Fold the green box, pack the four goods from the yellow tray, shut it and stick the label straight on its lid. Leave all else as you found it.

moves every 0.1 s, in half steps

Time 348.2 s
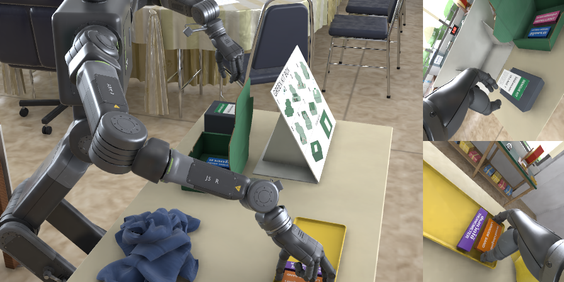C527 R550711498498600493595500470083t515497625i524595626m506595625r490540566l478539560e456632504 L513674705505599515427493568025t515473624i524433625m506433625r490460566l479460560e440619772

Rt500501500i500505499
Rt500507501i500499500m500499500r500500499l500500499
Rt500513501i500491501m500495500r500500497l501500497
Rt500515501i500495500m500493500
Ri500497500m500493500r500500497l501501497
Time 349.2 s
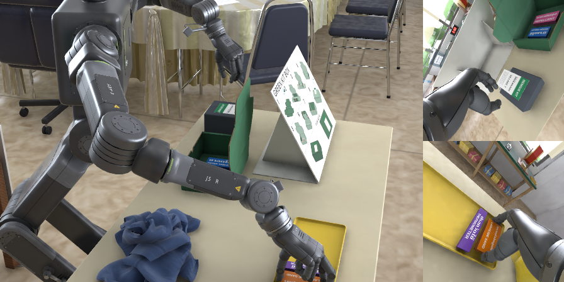C527 R550712498498600493595499470082t514498624i524595627m506594625r490540559l479540554e456632504 L513674705505599515427493568025t515473624i524433625m506433625r490460566l479460560e440619772

hold
hold
R500504500i500498499m500495500r499501499l500501499
R500500500
R500480502
R500452502i500498499r500501499l500501499
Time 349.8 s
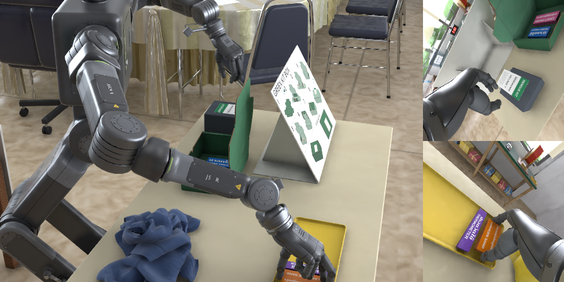C527 R550710498498600493595500470082t515498625i523595627m506594625r490542557l479541552e456632504 L513674705505599515427493568025t515473624i524433625m506433625r490460566l479460560e440619772

R498416502
R491398509500496500500
R473402529500482500500
R451426549502464502500
R434454565502450502500
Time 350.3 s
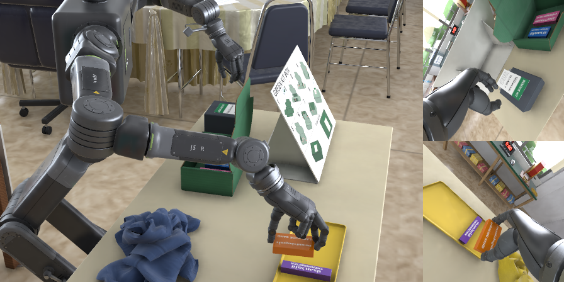C527 R543687504499600493599500487082t515498625i524595627m506594625r490542556l478542551e446621500 L513674705505599515427493568025t515473624i524433625m506433625r490460566l479460560e440619772

R423480574502440502500
R420496579504436504500
R420496579504436504500
R421496578504436502500
R421498578504436502500
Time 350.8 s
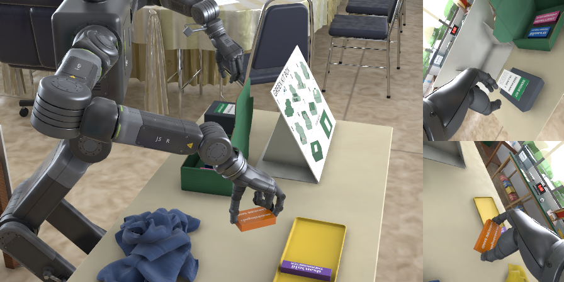C527 R523686525501600495590501543082t515498625i524595627m506594625r490542556l478542551e432610498 L513674705505599515427493568025t515473624i524433625m506433625r490460566l479460560e440619772

R421498578504436504500e466484499
R421498578504436504500
R421496578504436504500
R420498581504436504500
R422498580504436504500
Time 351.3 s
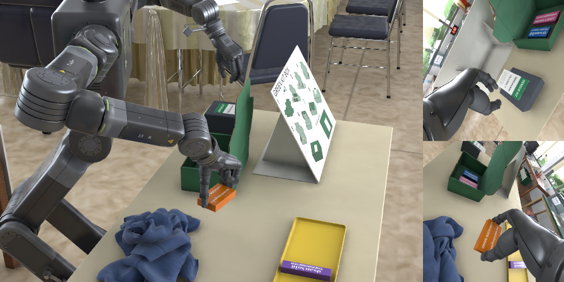C527 R502685545501600498552501585082t515498625i524595627m506594625r490542556l478542551e425607498 L513674705505599515427493568025t515473624i524433625m506433625r490460566l479460560e440619772

R426498582502440504500t502515501i500498499m500494500r500501500
R439500589502454502500
R456502599502468502500
R483504606502484502500
R507504608
